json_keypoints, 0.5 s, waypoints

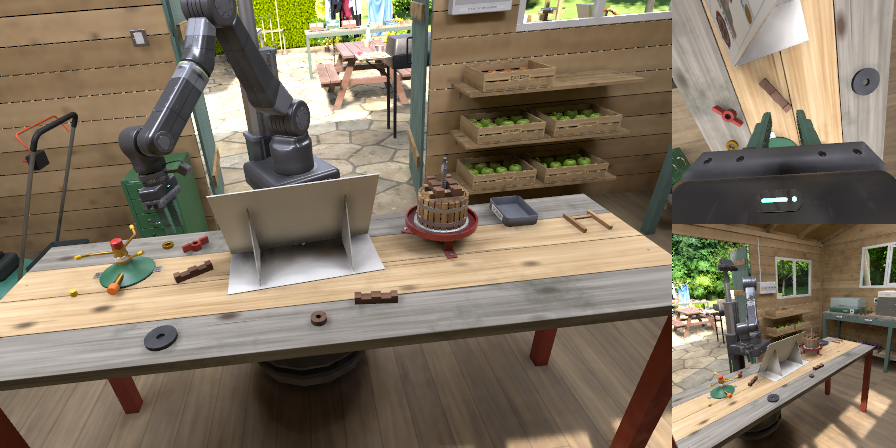R 297 -457 167, 12 6 -99, 82 -56 6, 35. Base. Camera 1309 -538 663, -76 42 -50, 52 85 -7
{"arm": {"points": [282.8, -464.3, 285.4, 274.3, -441.1, 164.8, 319.8, -472.2, 168.2]}, "base": [0.0, 0.0, 0.000]}

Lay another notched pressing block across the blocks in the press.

{"arm": {"points": [290.6, -485.9, 205.0, 263.8, -480.1, 85.0, 319.0, -481.3, 85.3]}, "base": [0.1, 0.2, 0.000]}
